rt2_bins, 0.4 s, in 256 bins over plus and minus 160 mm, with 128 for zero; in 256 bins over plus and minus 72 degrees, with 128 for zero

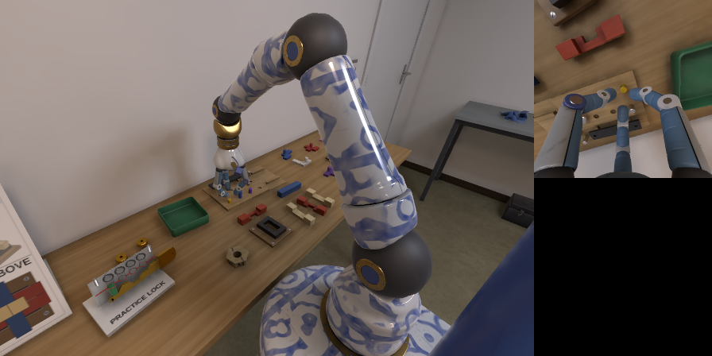R 546 -20 57, -1 0 -100, 73 68 0, 22, tips 0 -19 146, 17 10 146, -17 9 146. Base. Camera -22 335 529, 63 -56 -54, -64 -77 5

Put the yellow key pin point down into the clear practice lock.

0 128 128 126 128 128 128 215 128 128 128 128 128 128 128 128 128 128 128 128
